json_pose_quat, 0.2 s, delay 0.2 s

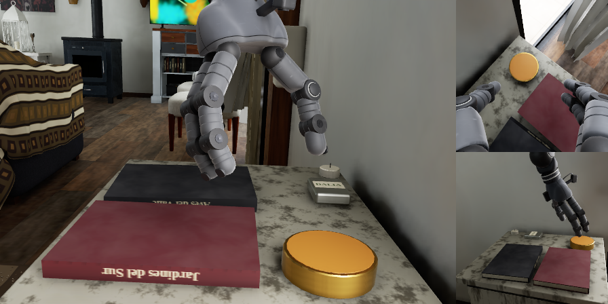R 435 -848 127, -4 -41 -91, -99 15 -3, 121, tips 0 -73 176, 15 71 178, -15 71 178. Camera 99 -1130 238, 67 69 -26, 72 -69 4
{"arm": {"position": [0.435, -0.848, 0.127], "rotation": [0.150, 0.633, -0.745, 0.147], "gripper": 0.121, "thumb": [0.000, -0.073, 0.176], "index": [0.015, 0.071, 0.178], "middle": [-0.015, 0.071, 0.178]}}

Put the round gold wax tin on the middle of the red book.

{"arm": {"position": [0.439, -0.888, 0.097], "rotation": [0.171, 0.730, -0.637, 0.178], "gripper": 0.122, "index": [0.015, 0.072, 0.178], "middle": [-0.015, 0.072, 0.178]}}
